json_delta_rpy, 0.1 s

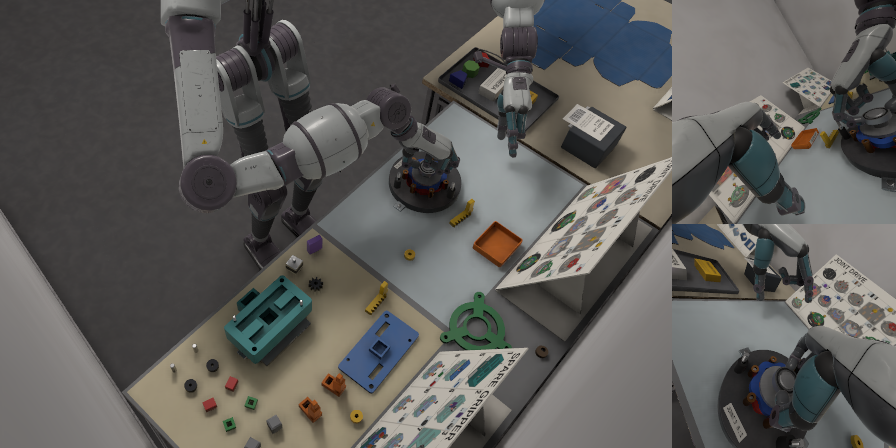R 530 76 910, 1 1 -100, 80 60 2, 24, tips 25 28 134, 25 88 135, 9 55 79. L 621 259 967, 37 -34 -87, -64 58 -50, 73, tips 21 6 153, 21 -122 154, 9 -54 93. Base. Camera 1150 -829 2249, -40 38 -83, 66 75 3

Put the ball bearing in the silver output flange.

{"right": {"position": {"x": 0.3, "y": -0.9, "z": -4.6}, "grip": 0.07}}
